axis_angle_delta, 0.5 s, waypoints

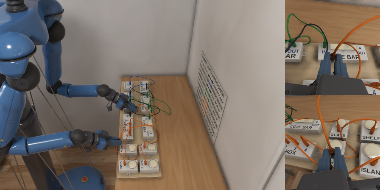R 397 -119 120, 82 29 -49, 33 -94 1, 10. L 492 125 131, 82 -12 -56, -15 -99 -1, 10. Base. Camera 480 -974 1059, 4 80 -60, 100 -4 1

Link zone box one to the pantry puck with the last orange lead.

right position: 2.1 1.7 -3.7; rotation: 0.00 0.86 0.51 1.0; gripper: 0.0
left position: -4.3 0.0 -4.8; rotation: -0.09 0.60 -0.80 1.5; gripper: 0.0
base: 0.0 0.0 0.0
